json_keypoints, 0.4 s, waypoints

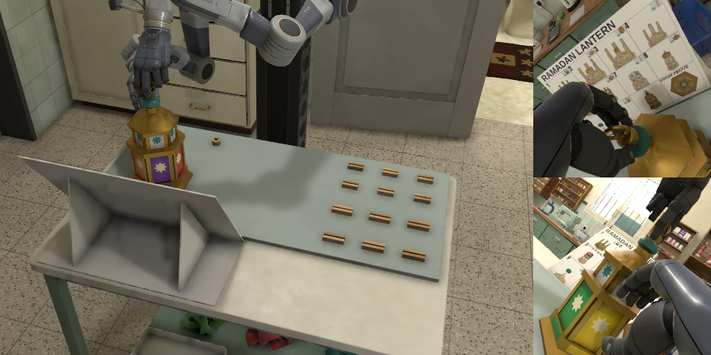R 490 -139 983, 56 41 -72, 58 42 69, 50, tips 14 15 124, 21 79 125, 4 79 125, -12 80 122, -27 82 109. L 584 -83 1112, 0 1 -100, -98 -21 0, 16, tips 16 -32 123, 24 -64 125, 6 -62 124, -10 -40 63, -21 -39 57. Base. Camera 1598 582 1813, -73 -27 -63, -35 94 1
{"right": {"points": [423.0, -188.5, 1069.2, 470.1, -154.2, 958.7, 510.7, -124.8, 1007.1], "thumb": [14.4, 14.5, 124.4], "index": [21.0, 79.3, 125.3], "middle": [4.0, 79.1, 124.8], "ring": [-12.4, 80.1, 121.7], "little": [-27.3, 81.9, 109.3]}, "left": {"points": [583.9, -83.4, 1232.4, 566.0, -86.5, 1112.4, 601.1, -79.0, 1112.4], "thumb": [15.5, -31.9, 123.5], "index": [23.5, -64.0, 125.0], "middle": [6.2, -61.7, 124.4], "ring": [-9.5, -40.2, 62.7], "little": [-21.0, -39.0, 56.6]}, "base": [0.0, 0.0, 0.000]}

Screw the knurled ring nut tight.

{"right": {"points": [423.4, -187.7, 1069.2, 470.4, -153.7, 958.5, 511.2, -124.1, 1007.1], "thumb": [14.5, 14.2, 124.4], "index": [20.9, 79.5, 125.3], "middle": [4.1, 79.2, 124.9], "ring": [-12.5, 80.4, 121.7]}, "left": {"points": [585.1, -82.5, 1232.5, 576.5, -75.7, 1112.5, 592.5, -88.4, 1112.4], "thumb": [17.2, -53.4, 115.4], "index": [21.7, -51.8, 121.1], "middle": [5.2, -52.7, 120.4], "ring": [-9.5, -40.2, 58.7], "little": [-20.7, -39.3, 53.6]}, "base": [-0.2, 0.1, 0.000]}
